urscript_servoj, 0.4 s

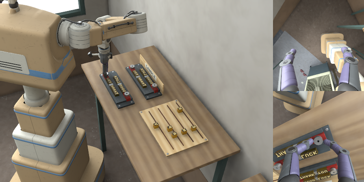R joints 82 43 -107 121 -73 -17 152, 288 -269 42, 0 0 -100, 97 25 0, 28, tips 0 -23 146, 0 22 146. L joints 135 41 -122 117 -74 28 -109, 347 299 275, 0 0 -100, 0 -100 0, 126, tips 0 75 146, 0 -74 147. Torso joints 548. Base. Camera -1051 -837 1239, 70 21 -68, 28 -96 0
servoj([1.4277, 0.7426, -1.8661, 2.1108, -1.2767, -0.3040, 2.6584]) # right
rq_move(198) # right
set_thumb([0.000, -0.023, 0.146]) # right
set_index([0.000, 0.022, 0.146]) # right
servoj([2.3623, 0.7102, -2.1369, 2.0481, -1.2937, 0.4949, -1.9003]) # left
rq_move(0) # left
set_thumb([0.000, 0.075, 0.146]) # left
set_index([0.000, -0.074, 0.147]) # left
set_torso([0.548])
set_base([0.000, 0.000, 0.0000])

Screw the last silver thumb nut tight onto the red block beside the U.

servoj([1.4756, 0.7298, -1.9289, 2.1154, -1.2305, -0.2896, 1.7859]) # right
rq_move(191) # right
set_thumb([0.000, -0.025, 0.146]) # right
set_index([0.000, 0.023, 0.146]) # right
servoj([2.3650, 0.7100, -2.1361, 2.0474, -1.2954, 0.4978, -1.9010]) # left
set_torso([0.547])
